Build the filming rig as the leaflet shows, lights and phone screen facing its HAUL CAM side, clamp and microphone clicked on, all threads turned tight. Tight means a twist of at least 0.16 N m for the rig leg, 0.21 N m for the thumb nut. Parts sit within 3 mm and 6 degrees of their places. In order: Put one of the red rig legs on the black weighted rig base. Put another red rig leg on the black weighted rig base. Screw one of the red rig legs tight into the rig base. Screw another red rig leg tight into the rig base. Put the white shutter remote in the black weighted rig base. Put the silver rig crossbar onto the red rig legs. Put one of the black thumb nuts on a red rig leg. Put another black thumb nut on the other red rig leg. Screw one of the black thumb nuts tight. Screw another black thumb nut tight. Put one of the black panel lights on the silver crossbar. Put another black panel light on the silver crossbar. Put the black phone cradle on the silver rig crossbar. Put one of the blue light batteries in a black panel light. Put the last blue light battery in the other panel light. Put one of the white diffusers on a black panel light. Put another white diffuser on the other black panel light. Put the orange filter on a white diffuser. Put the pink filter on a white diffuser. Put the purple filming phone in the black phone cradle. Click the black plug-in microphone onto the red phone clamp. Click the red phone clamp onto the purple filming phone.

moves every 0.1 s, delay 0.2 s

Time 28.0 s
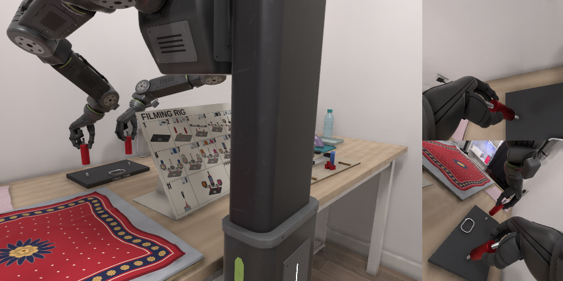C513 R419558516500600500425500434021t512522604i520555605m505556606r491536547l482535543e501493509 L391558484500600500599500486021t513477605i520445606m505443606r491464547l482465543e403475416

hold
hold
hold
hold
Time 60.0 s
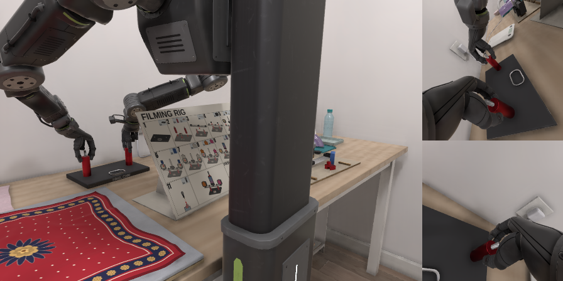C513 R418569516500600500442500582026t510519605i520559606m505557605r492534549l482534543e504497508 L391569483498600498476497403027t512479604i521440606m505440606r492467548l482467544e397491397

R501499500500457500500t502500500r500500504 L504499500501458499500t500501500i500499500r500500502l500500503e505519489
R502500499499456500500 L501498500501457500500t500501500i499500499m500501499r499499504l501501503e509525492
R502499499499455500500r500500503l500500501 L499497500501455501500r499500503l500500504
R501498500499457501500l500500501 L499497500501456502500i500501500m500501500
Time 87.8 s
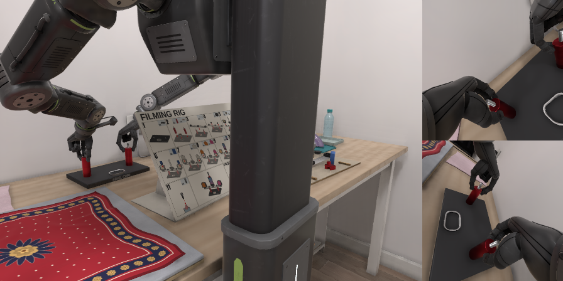C513 R419570517501600500400501499020t510523604i520557605m505554605r492533551l483533546e505486514 L391569483500600499566499425021t515476604i520442606m505444605r492466553l482467547e402502393

R500498498501547501500 L502499498500546499500i499505499m501505498r500500498
R500498499501549501500e494523486 L500499497500547499500i499504499m501506498r500500498l500499498
R500498499501551501500t508509498m500495499r500501499l500501499 L498499498500549499500t496495499r500500498
R499498499501553501500 L498498498501551500500
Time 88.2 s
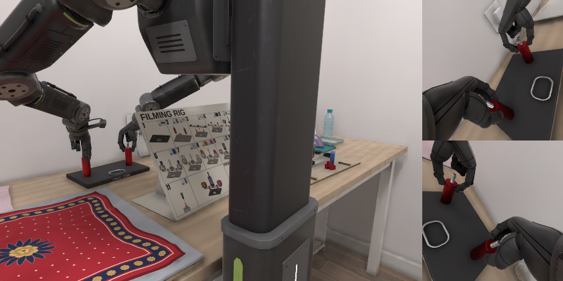C513 R419570516501600499411501546021t510523604i520557605m505556605r492533549l482533544e507493512 L392570484500600498521498402020t514476604i520444605m505442606r492466550l483466545e398495392

R499498498501556500500 L499498499501555499500
R499498498501548499500t504505499i500499500m500499499 L502498499502548498500t499497499i500502500m500503499
R499499497501531499500t501501500i500501500m500501500r500499500l500499500 L503498498502531498500t502499500i500501500m500499500
R499499498501505499500t501500500i500502500m500502500e492500496 L503499498501505499500t502500500i500500499m500497501
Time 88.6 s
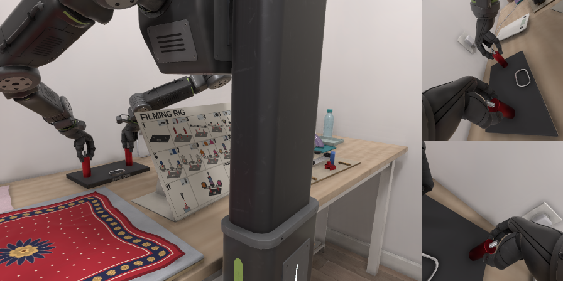C513 R419570517499600499452501588020t509522604i520556605m505554605r492534548l482534543e500499505 L391570484499600498464497407021t512477604i520443605m505444605r492466549l482466544e402496400

R500499498501478500500t501500500i500503500m500502500 L501499498500478500500t501500500i500499500m500497500e489495485
R501499499501459500500t501499500i500503500m500502500 L501499498499459501500t501501500i500498500m500497500
R502499500500451500500t501498500i500503500m500503500 L502499498500451501500t500502499i500498500e483487478
R502499500500449500500t500498500i500501500 L504499499501450500500e492498480
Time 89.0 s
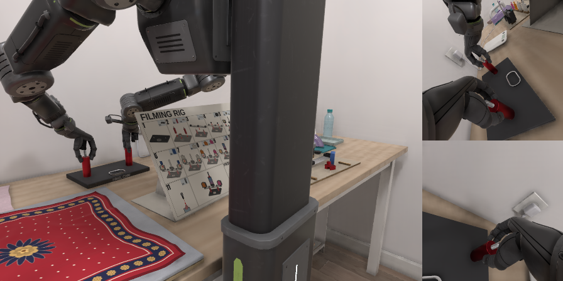C513 R418570516499600500455500589025t510520604i520559605m505557605r492533548l482533544e501498506 L391570483500600498461498408025t514478604i520441605m505440606r492466549l482466544e400495397

R502500500500450500500 L504499500502451499500t500501500m500499500e502514485
R502499500500452500500t501499500m500502500r500500503l500500502 L502498500502452500500i499500500e508521490
R502499499499453500500l501499503 L500498500502453501500i500501500
R502499500499455500500t502499500i500501500r499501504l501500505 L499498500502454501500i500501500
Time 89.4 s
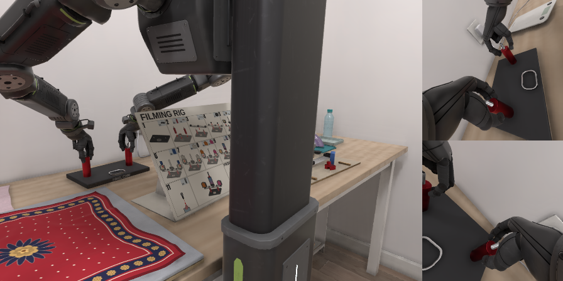C513 R418570516500600500414500551029t510518604i520560605m505560605r492533548l482533544e507492512 L392570483501600498516498401028t514480604i520440605m505438606r492466549l482466544e398497392

R501497502500459501500r499501503 L500498500501457501500
R499496503501463502500t501500500r500500502 L500499500501460501500
R498496502501465502500r500500502l500500501 L501499499500463501500
R499498500500463501500t500504500i500498500m500496500r500500502l500500501 L500500499500462501500t498498500i500502500m500505499r500500507l500501506e518510522
